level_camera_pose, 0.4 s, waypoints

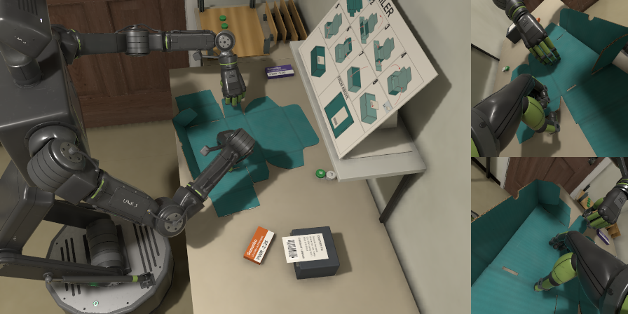R -6 1169 884, 1 100 1, -30 -1 95, 90, tips 15 -7 124, 21 99 125, 5 96 123, -12 100 122, -28 99 105. L -1 1135 1090, -3 100 6, -30 -6 95, 6, tips 17 -17 107, 19 -32 78, 6 -44 74, -10 -40 66, -21 -39 60. Base. Camera 1184, 2 80 60, 100 -2 0
R498792471501600501470499595090t500500500i500500500m500500500r500500500l500500500 L500784522497600506470494595006t500500500i500500500m500500500r500500500l500500500 B500500500

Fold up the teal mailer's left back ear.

R498797470500600497470502595088t500503500m499503502 L499787525497600505470494595004t500498499r500500501l501500500
